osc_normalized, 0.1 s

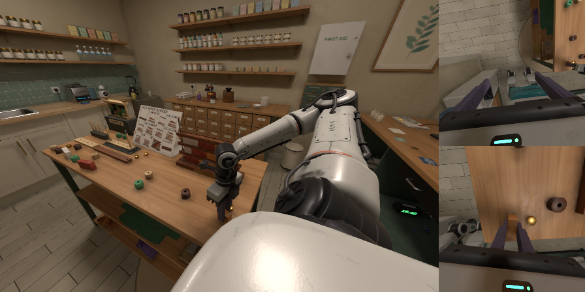R 255 -404 42, 0 0 -100, -22 -98 0, 24. L 363 84 492, 0 0 -100, 0 -100 0, 128. Base. Head -63 29. Camera 112 -81 525, 40 -78 -48, -89 -45 0

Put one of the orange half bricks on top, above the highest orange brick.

[-0.001, -0.001, 0.119, 0.000, 0.000, 0.000, 1.00, 0.000, 0.000, 0.000, 0.000, 0.000, 0.000, -1.00, 0.000, 0.000, 0.000, 0.000, 0.000]
